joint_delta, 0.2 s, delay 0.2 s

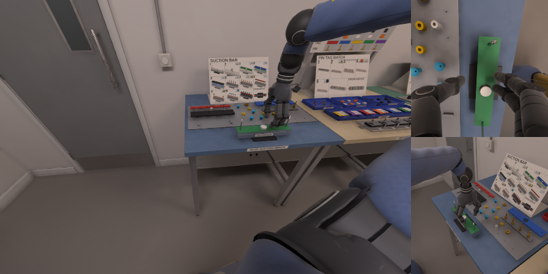R joints 6 127 -7 123 -68 30 -33, 491 -598 73, 1 0 -100, -93 37 -1, 58, tips 0 -41 176, 15 40 178, -15 40 178. Torso joints 458. Base. Camera 127 -48 428, 69 -36 -63, -47 -88 0

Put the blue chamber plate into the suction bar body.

R429521491375520527406501t500500500i500500500m500500500 B500500500
